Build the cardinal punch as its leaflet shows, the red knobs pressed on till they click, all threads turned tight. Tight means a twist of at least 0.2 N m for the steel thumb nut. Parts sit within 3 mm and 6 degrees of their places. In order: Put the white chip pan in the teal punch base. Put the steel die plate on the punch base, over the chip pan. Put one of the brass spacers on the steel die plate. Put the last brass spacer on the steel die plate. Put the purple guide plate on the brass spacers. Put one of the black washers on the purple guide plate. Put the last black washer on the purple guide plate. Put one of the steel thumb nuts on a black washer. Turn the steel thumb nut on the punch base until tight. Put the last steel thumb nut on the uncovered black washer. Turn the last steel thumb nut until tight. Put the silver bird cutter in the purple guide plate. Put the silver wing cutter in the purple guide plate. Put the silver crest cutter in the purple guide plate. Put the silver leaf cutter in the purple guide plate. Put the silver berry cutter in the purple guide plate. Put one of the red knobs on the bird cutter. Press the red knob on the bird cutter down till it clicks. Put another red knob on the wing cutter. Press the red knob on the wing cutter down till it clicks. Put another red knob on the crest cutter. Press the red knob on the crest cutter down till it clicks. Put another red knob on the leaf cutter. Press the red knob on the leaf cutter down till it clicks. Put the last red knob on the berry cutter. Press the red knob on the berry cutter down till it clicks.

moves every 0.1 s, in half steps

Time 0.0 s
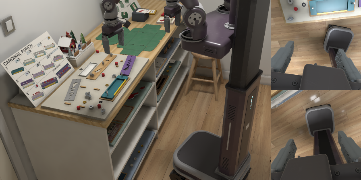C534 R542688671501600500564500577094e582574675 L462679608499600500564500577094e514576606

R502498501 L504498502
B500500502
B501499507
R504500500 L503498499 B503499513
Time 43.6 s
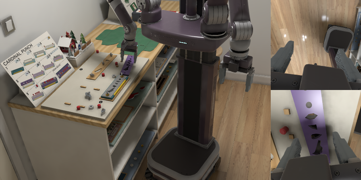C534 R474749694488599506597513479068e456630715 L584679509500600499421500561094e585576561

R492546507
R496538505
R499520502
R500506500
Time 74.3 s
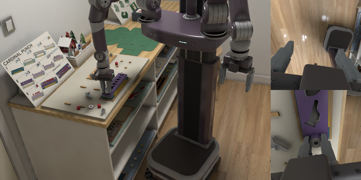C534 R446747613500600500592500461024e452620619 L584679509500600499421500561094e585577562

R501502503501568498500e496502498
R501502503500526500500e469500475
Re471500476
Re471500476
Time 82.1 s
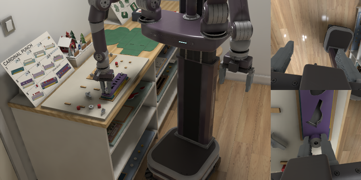C534 R445748613501600500595500469024e452621619 L584679509500600499421500561094e585578562

R503500503500604500500
R503500503501564498500
R503500503501524498500
hold
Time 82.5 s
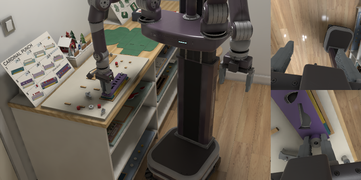C534 R445748613501600500576500435024e452621618 L584679509500600499421500561094e585578562

R504500502500500500500
hold
hold
R504500502500498500510
hold
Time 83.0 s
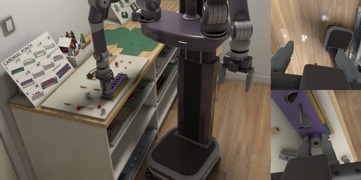C534 R446748613501600501576500435034e452621618 L584679509500600499421500561094e585578562

R501498503
hold
R501498503500492500500
R499498502500454500500
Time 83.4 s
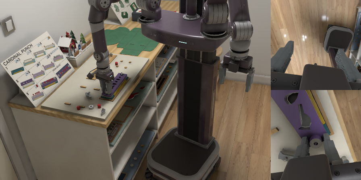C534 R446748613501600501578500437034e452621618 L584679509500600499421500561094e585578562

R501500503500414500500
R503500503500394500500
R502498501498388499500
R501498503498388499500
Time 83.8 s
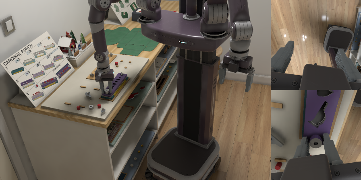C534 R446748613501600501600499503034e452621618 L584679509500600499421500561094e585578562

R501498503500388500500
R499498502500390500500
R501500503500390500500
R501500503500390500500
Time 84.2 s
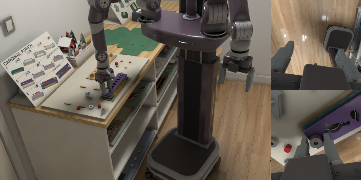C534 R446748613501600501566499575034e451621618 L584679509500600499421500561094e585578562

R501498503500388500500e506502505 Le500498500
R501498503500390500500
R501498503500390500500
R501500503500390500500
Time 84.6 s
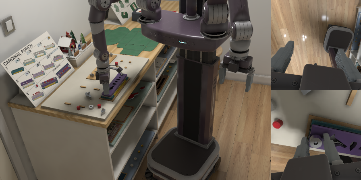C534 R446748613501600501489499599034e452621618 L584679509500600499421500561094e585578562

R499500502500390500500
R499498502500390500500
R499498502500390500500
R500498500500390500500
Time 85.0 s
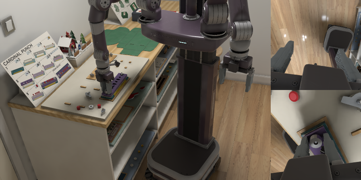C534 R446748613501600501419500559034e452621618 L584679509500600499421500561094e585578562

R500498500500390500500
R501498503500388500500
R501500503500390500500
R499500502500390500500
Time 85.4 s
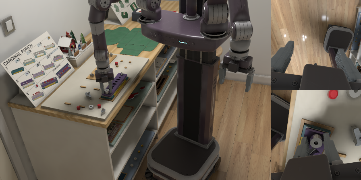C534 R446748613501600500402501482034e452621618 L584679509500600499421500561094e585578562

R499498502500390500500
R501498503500390500500
R501498503500390500500
R501498503500390500500
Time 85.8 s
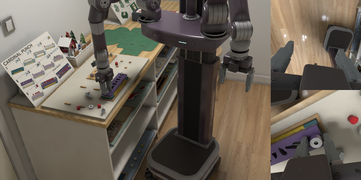C534 R446748613501600500447501415034e452621618 L584679509500600499421500561094e585578562

R501500503500390500500
R502500501500390500500
R500498500500396500500
R499498502500434500500
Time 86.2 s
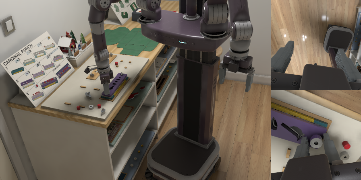C534 R446748613501600501523500403034e452621618 L584679509500600499421500561094e585578562

R501500503500476500500
hold
R500498500498502499466
hold
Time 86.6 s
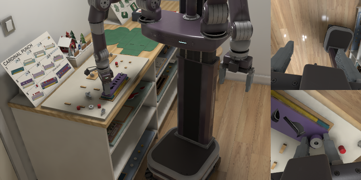C534 R446748613501600500534500406029e451621618 L584679509500600499421500561094e585578562

R501498503500500500500
hold
R501498503499508502500
R501498503499546502500
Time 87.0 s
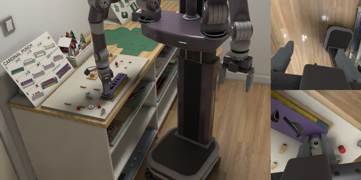C534 R446748613501600500532500405024e452621618 L584679509500600499421500561094e585578562

R501498503500586500500
R501498503500606500500
R501498503500610500500
R501498503500612500500
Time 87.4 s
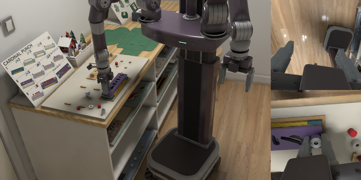C534 R446748613500600500462500408024e452621618 L584679509500600499421500561094e585578562

R501498503500612500500
R501498503500610500500
R501498503500610500500
R502498501500610500500
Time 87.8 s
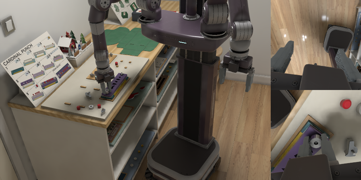C534 R446748613500600500406501465024e452621618 L584679509500600499421500561094e585578562

R502498501500610500500
R502498501500610500500
R502498501500610500500
R502498501500610500500
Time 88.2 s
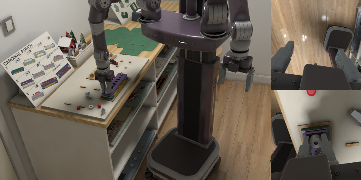C534 R446748613501600501410500545024e452621618 L584679509500600499421500561094e585578562

R499498502500612500500
R499498502500610500500
R499498502499610502500
R499498502499610502500
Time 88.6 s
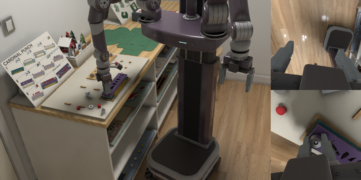C534 R446748613501600501472500596024e451621618 L584679508500600499421500561094e585578562

R499498502500612500500
R499498502500610500500
R499498502500608500500
R501498503500610500500
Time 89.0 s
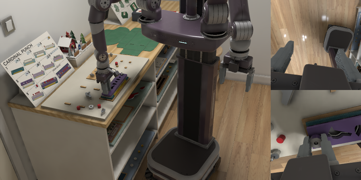C534 R446748613501600500552499585024e452621618 L584679509500600499421500561094e585578562

R501498503499610502500
R501498503502610501500
R501498503502612501500
R501498503500610500500
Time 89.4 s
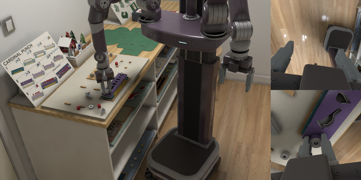C534 R445748613501600501598499520024e452621618 L584679509500600499421500561094e585578562

R501498503500608500500
R501498503500610500500
R503498503500604500500
R503498503500566500500
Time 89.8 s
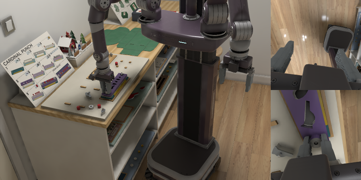C534 R445748613501600500582500443024e452621618 L584679509500600499421500561094e585578562

hold
R504498502500502500500
hold
R504498502500500500510
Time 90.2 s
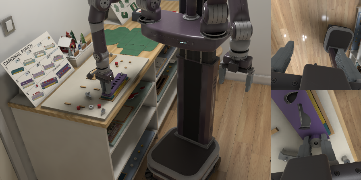C534 R445748613501600500576500435024e452621618 L584679509500600499421500561094e585578562

hold
R502498501500498500500
hold
R501500503500492500500
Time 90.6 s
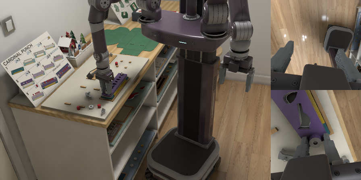C534 R446748613501600500577500436034e452621618 L584679509500600499421500561094e585578562

R502500505500454500500
R501498503500412500500
R501498503500392500500
R503500503500390500500
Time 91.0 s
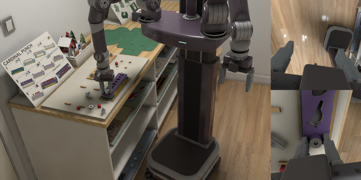C534 R446748613501600501600499493034e451621618 L584679509500600499421500561094e585578562

R501498503498390499500
R499498502498388499500
R501500503500388500500
R501500503499390502500
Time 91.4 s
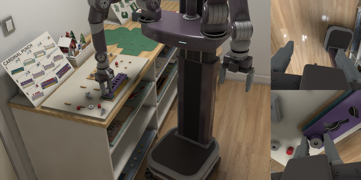C534 R446748613501600501572499569034e451621618 L584679509500600499421500561094e585578562

R501498503500390500500
R501498503500390500500
R501500503500390500500e505502504 Le500498500
R501498503500390500500
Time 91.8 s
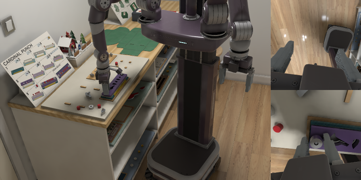C534 R445748613500600500499500600034e452621618 L584679509500600499421500561094e585578562

R503498503500392500500
R501498503500390500500
R499500502500390500500
R499498502500388500500
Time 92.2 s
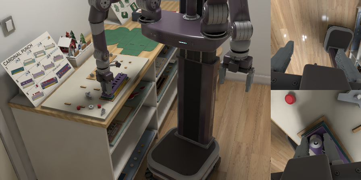C534 R446748613500600500425500567034e452621618 L584679509500600499421500561094e585577562

R500498500500390500500
R500498500500392500500
R501500503500390500500
R501500503500390500500
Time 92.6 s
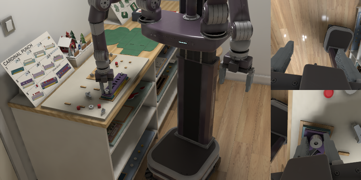C534 R446748613501600500400501491034e452621618 L584679509500600499421500561094e585577562

R501498503500390500500
R499498502500390500500
R499498502500390500500
R501498503500392500500
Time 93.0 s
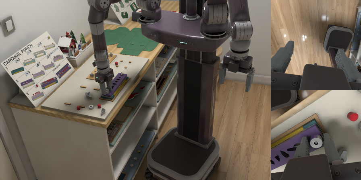C534 R446748613501600500438501421034e451621618 L584679509500600499421500561094e585577562

R499498502500392500500
R500498500500388500500
R502500501500390500500
R501500503499398502500
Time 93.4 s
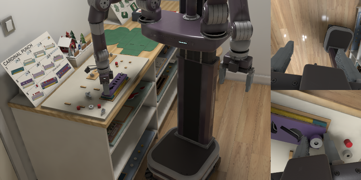C534 R446748613501600501515501401034e451621618 L584679509500600499421500561094e585577562

R499498502497436501500
R501498503500476500500
hold
R502500501500502500466
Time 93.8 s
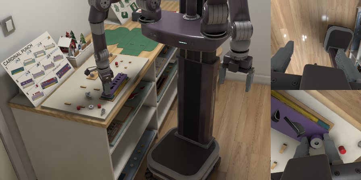C534 R446748613500600501534501406034e452621618 L584679509500600499421500561094e585577562

hold
hold
hold
R499498502500508500500
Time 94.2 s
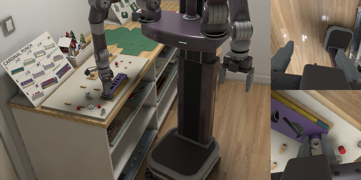C534 R446748613501600500533500406024e452621618 L584679509500600499421500561094e585577562

R499498502500546500500
R501498503500586500500
R501498503500608500500
R501498503500612500500
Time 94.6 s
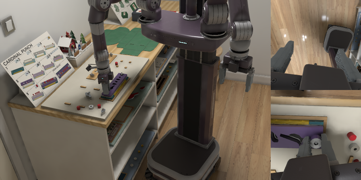C534 R446748613501600500471501404024e452621618 L584679509500600499421500561094e585577562

R501498503500610500500
R501498503500610500500
R501498503500612500500
R501498503500610500500
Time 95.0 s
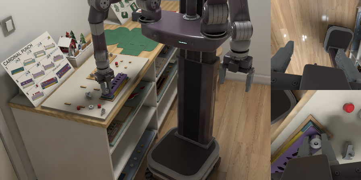C534 R446748613501600500410501456024e451621618 L584679509500600499421500561094e585577562

R501498503500610500500
R501498503500610500500
R501498503500612500500
R501498503500610500500
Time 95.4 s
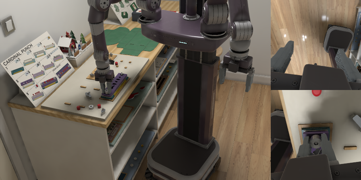C534 R446748613501600500407501535024e451621618 L584679509500600499421500561094e585577562

R501498503500612500500
R501498503500612500500
R501498503500612500500
R501498503500610500500e510502507 Le500498500
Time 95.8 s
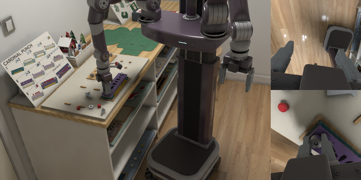C534 R446748613500600500463500593024e451621618 L584679508500600499421500561094e585577562

R501498503501610498500
R502498501500610500500
R501498503500610500500
R501498503500610500500
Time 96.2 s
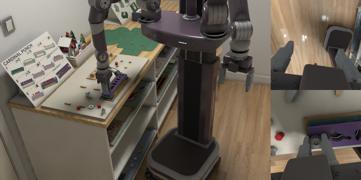C534 R446749613501600500542499591024e452621618 L584679509500600499421500561094e585577562

R501498503500610500500
R501498503500612500500
R501498503500610500500
R502498501500610500500
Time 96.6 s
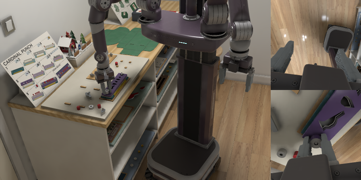C534 R445749613501600500595499530024e452622619 L584679509500600499421500561094e585577562

R502498501500610500500
R502498501500610500500
R502498501500610500500
R502498501500602500500
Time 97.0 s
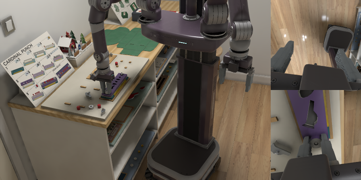C534 R445749613500600500587500451024e452622618 L584679509500600499421500561094e585577562

R502498501500566500500
hold
hold
R502498501500498500510
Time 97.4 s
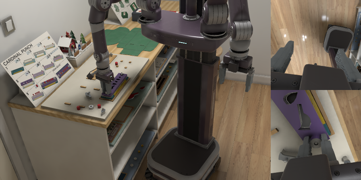C534 R445749613500600500576500435024e452622618 L584679509500600499421500561094e585577562

hold
hold
hold
R503498503500492500500
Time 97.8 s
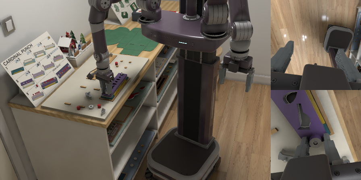C534 R446748613500600500576500436034e452621618 L584679509500600499421500561094e585577562

R501498503500456500500
R501498503500416500500
R501500503500396500500
R501500503500394500500
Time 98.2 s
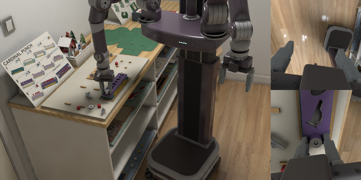C534 R446749613500600501600500490034e452621618 L584679509500600499421500561094e585577562

R501498503500394500500
R501498503500394500500
R501498503498394499500
R503500503500396500500
